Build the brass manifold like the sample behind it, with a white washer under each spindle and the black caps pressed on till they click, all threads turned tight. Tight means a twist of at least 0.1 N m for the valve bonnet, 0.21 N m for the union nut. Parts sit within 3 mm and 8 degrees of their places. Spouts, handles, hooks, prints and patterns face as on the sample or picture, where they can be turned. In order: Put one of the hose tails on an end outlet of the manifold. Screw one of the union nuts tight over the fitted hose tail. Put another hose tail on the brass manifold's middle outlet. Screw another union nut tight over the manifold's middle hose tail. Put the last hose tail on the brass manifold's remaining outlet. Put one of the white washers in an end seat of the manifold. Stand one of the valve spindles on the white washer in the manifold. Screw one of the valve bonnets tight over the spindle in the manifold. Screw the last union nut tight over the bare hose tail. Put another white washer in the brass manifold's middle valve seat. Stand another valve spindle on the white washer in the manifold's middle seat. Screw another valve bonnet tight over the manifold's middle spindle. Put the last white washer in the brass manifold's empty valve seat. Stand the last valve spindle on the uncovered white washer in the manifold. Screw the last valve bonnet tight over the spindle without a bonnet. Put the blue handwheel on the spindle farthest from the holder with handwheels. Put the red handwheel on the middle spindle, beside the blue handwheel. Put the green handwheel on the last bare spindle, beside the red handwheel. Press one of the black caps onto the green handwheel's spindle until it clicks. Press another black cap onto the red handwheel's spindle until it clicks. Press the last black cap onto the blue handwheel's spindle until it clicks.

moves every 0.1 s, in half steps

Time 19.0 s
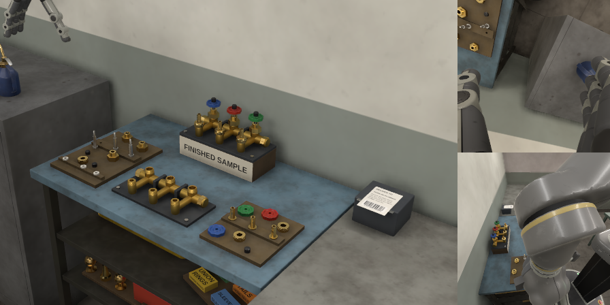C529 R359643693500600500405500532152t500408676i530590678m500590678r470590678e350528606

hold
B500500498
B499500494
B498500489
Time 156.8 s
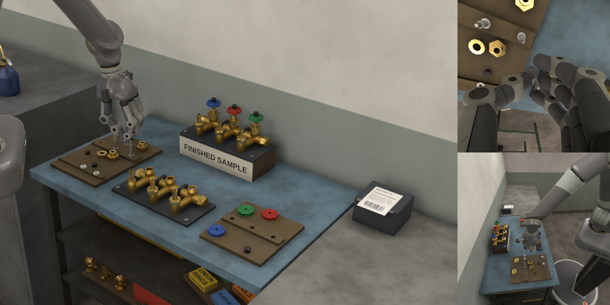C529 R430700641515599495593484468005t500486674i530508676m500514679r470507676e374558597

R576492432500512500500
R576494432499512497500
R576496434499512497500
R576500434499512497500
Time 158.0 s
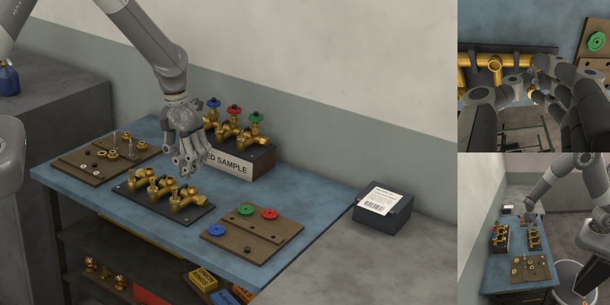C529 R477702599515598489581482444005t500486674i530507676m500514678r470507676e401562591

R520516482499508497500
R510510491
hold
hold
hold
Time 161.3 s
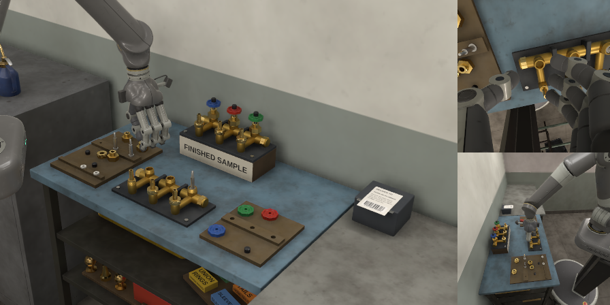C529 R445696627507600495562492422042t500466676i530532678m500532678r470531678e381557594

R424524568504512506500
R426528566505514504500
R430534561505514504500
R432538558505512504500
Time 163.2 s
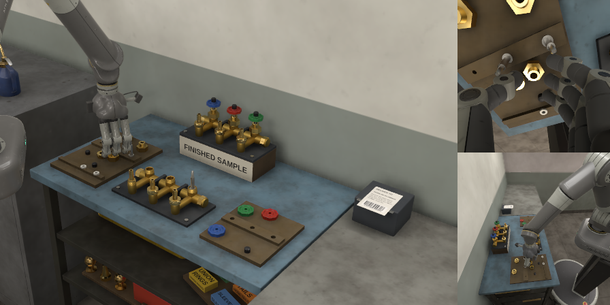C529 R417717651500600500545500411030t500472676i530526678m500526678r470525678e374568610

R500520500t500511500i500489500m500489500r500489500
R500510500t500504499i500498500m500498500r500499500
Rt500506497i500498499m500496498r500498499
Rt500509495i500497498m500494497r500497498
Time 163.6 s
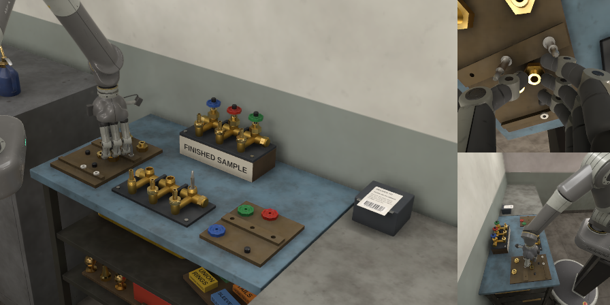C529 R417719651500600500545500411016t500480675i530517678m500520678r470518678e375570612

Rt500509496
Ri500497499m500492498r500497499
Rt500507498
hold
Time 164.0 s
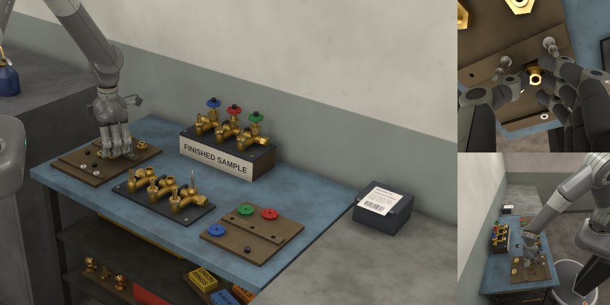C529 R417719651500600500545500411015t500482675i530514676m500521678r470514676e375570612

Rm500491497
R501498498500498500500
R501480498500492500500
R503458497500482500500
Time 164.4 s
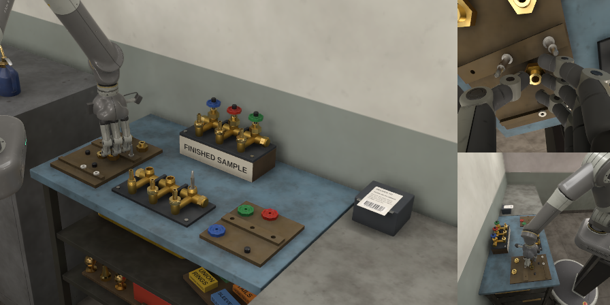C529 R417716651500600500549500413015t500482675i530514676m500521678r470514676e375569611

R512436490501456498500
R523426479499428497500
R535430470498412499500
R543442465498408499500
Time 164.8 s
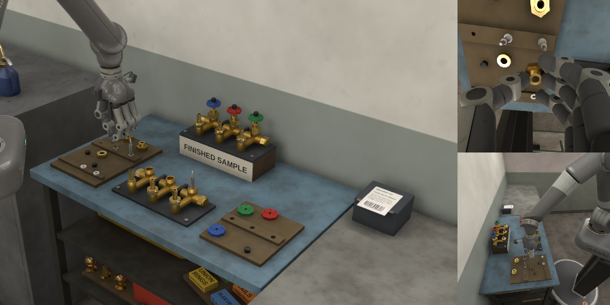C529 R423701646502600500588499453015t500482675i530514676m500521678r470514676e377559598

R550454459498408499500
R551462455498408499500
R551470455498410499500
R550476457499414497500
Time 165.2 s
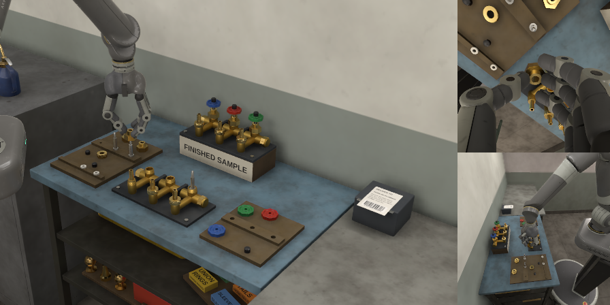C529 R435693636503600501598497522015t500482675i530514676m500521678r470514676e385554586

R550480459501416498500
R548484458500418500500m500490497r500499500
R548488456500422500500
R550490459501422498500
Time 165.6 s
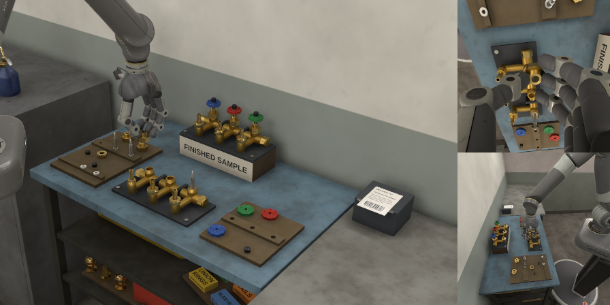C529 R445690626502600503566496575015t500482675i530514676m500521678r470514676e392552577

R550490459501422498500
R548492458500422500500
R548494458502422501500
R548496458502422501500
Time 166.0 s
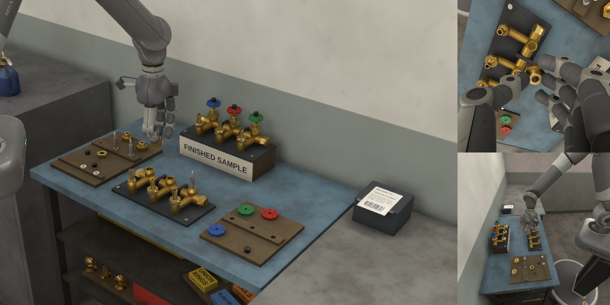C529 R456689617500600505512495599015t500482675i530514676m500521678r470513676e399552569

R548498458503422499500
R547500460503422499500e534510477
R549502461500420500500e536512477
R549502461500420500500e540516474
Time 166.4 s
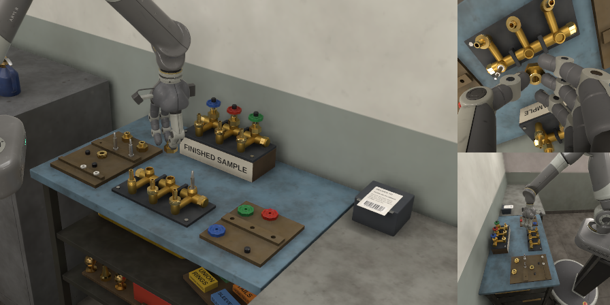C529 R467689608497600505453494588015t500482675i530514676m500521678r470513676e407554563

R548506458502416501500t500506498m500489496e543520471
R547508460502412501500e545522472
R546512462502410501500e545526472
R543514465499408502500
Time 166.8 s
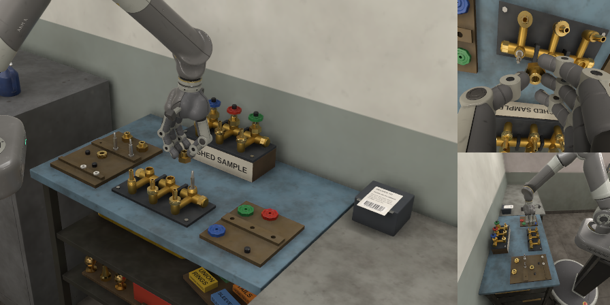C529 R477691599493600503408492538015t500482675i530514676m500520678r470513676e416559557

R531516473499414502500
R521518484500426500500
R512512492500454500500
R503504497500484500500
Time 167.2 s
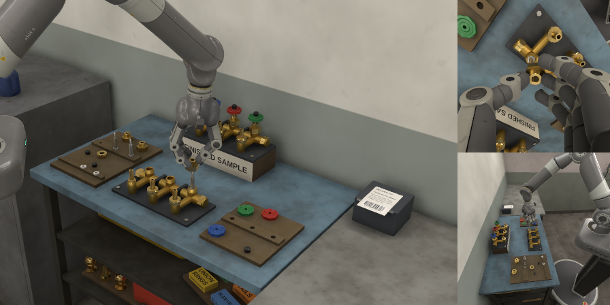C529 R482694596491600499401491493015t500482675i530514676m500520678r470513676e423564553

hold
hold
hold
R500500500500500500500
R500506500501500498500
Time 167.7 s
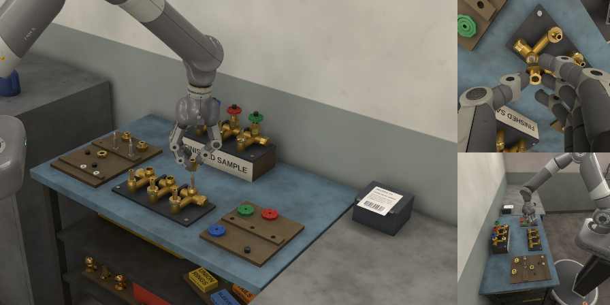C529 R482694596491600499401491493015t500482675i530514676m500520678r470513676e423564553

R500518500503500493500
R501528498503500491500
R501532498
R498530499
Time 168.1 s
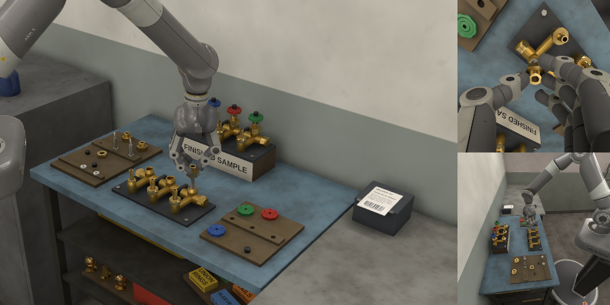C529 R482700596496600501400496493015t500482675i530514676m500520678r470513676e424565553

R500522500
R500512500
hold
hold
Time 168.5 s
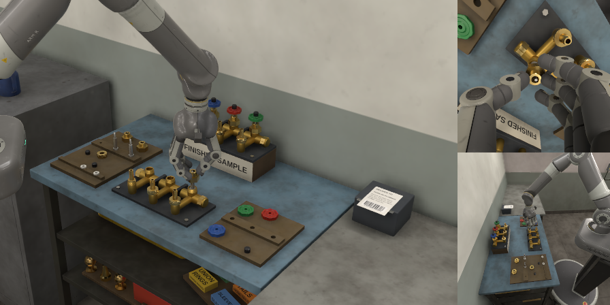C529 R482703596496600501400496493015t500482675i530514676m500520678r470513676e426566553

R500504500
hold
R498504499
R496504500
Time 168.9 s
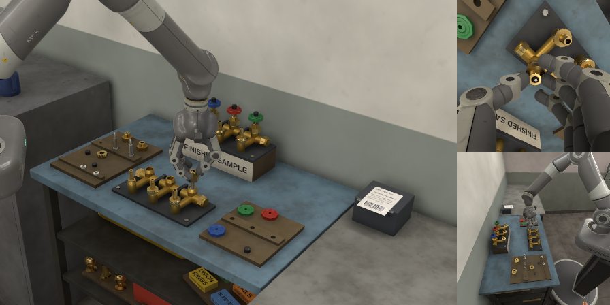C529 R482703596496600501400496493015t500482675i530514676m500520678r470513676e426566553

R493504502
R490504503
R493504502
hold
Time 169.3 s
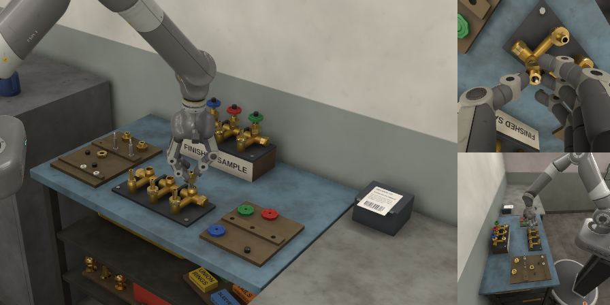C529 R480703596496600501400496493015t500482675i530514676m500520678r470513676e425566554

R503498499
R507498498
R507500498
R505500498
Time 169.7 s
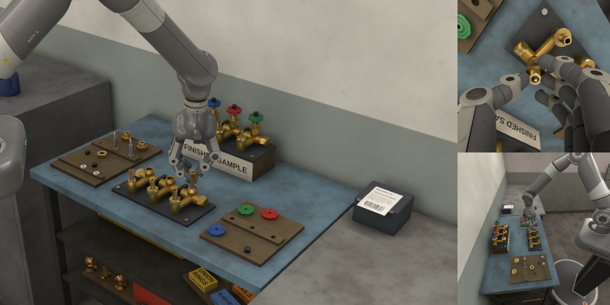C529 R481703596496600501400496493015t500482675i530514676m500520678r470513676e426566554

hold
hold
hold
R500508500
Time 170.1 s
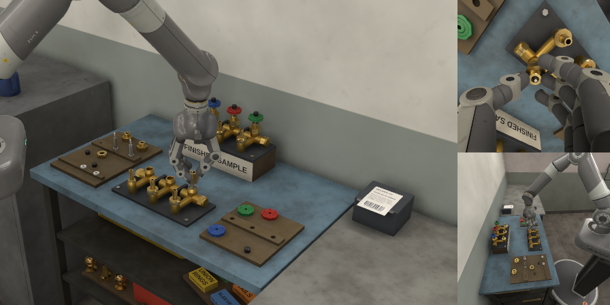C529 R482703596496600501400496493015t500482675i530514676m500520678r470513676e426566553

R500516500
R500520500
R500522500
R498516499t500506498i500499500m500489496
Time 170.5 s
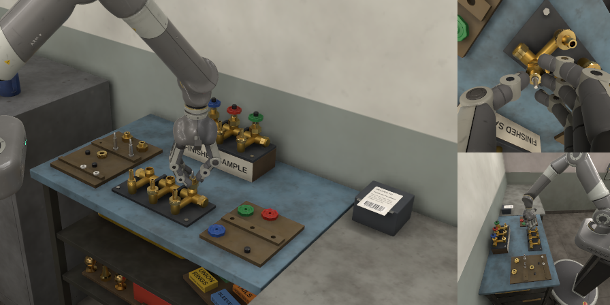C529 R481708596496600501400496493015t500482675i530514676m500520678r470513676e428568554

R500510500
hold
hold
hold
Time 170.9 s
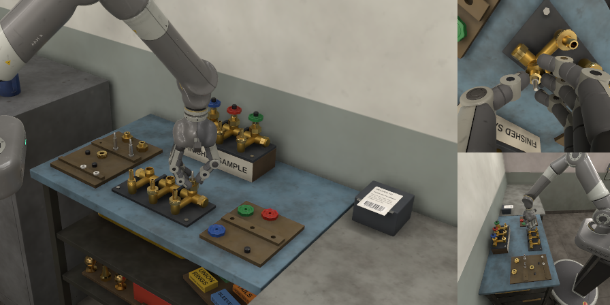C529 R481709596496600501400496493015t500482675i530513676m500520678r470513676e429569554

R501500498500544500500
R501500496499588497500m500488496
R500500496497602497500t500505499
R499500497499604497500e478488541
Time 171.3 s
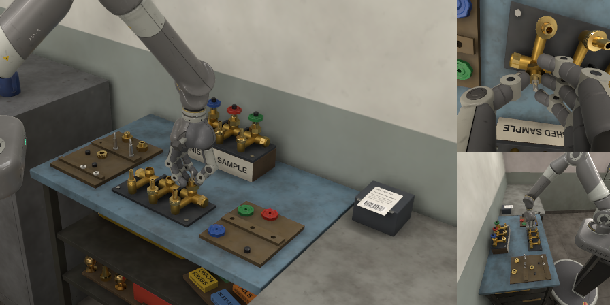C529 R481709595498600502416498554015t500482675i530513676m500520678r470513676e426567559

R499500497498604499500
R500500496496604499500t500506498r500499500
R499500497496604499500m500487496
R498500499498604499500i500499500
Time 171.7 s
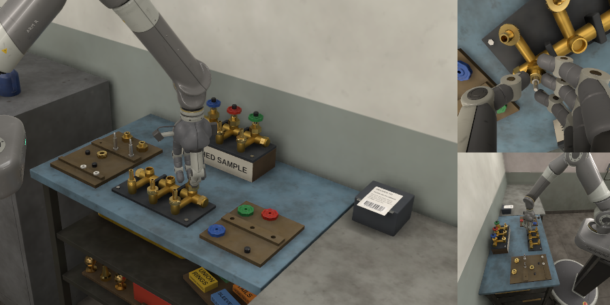C529 R481709595500600500481500598014t500483675i530513676m500520678r470513676e422566568

R498500499499604502500
R496500499499604502500
R498500499500602500500m500486495
R497500501500602500500e479504544
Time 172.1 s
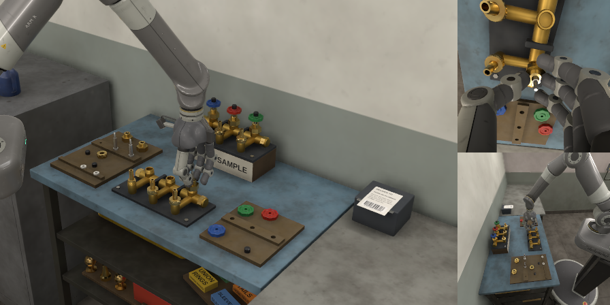C529 R480709595500600501557500582014t500483675i530512676m500520678r470512676e418566575

R497500501500604500500
R497500501498604499500
R497500501500602500500
R499500502500602500500
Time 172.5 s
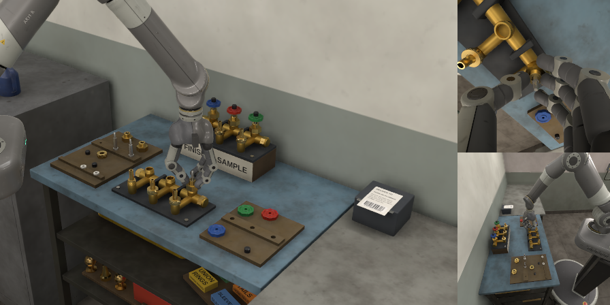C529 R480709596500600500597500525014t500482675i530512676m500520678r470512676e414567585

R499500502500602500500
R499500502500604500500
R499500502500604500500
R501500503500602500500
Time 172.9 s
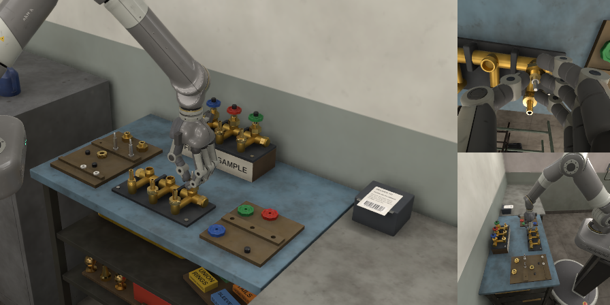C529 R480709596500600500585500447014t500482676i530512676m500520678r470512676e410570594

R501500503500602500500e479524550
R501500503500604500500
R501500503500602500500
R504502501500602500500
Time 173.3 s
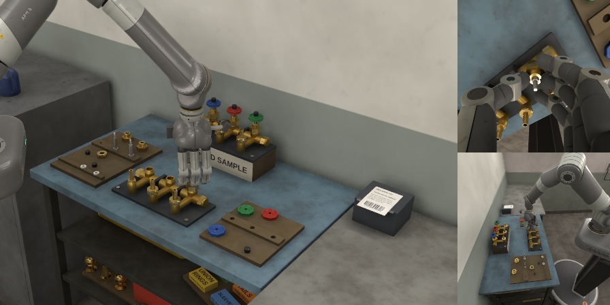C529 R480709596500600500521500402014t500482676i530512676m500520678r470512676e406576604

R504502501498602499500
R504500501498604499500
R504500500500604500500
R504500500500602500500
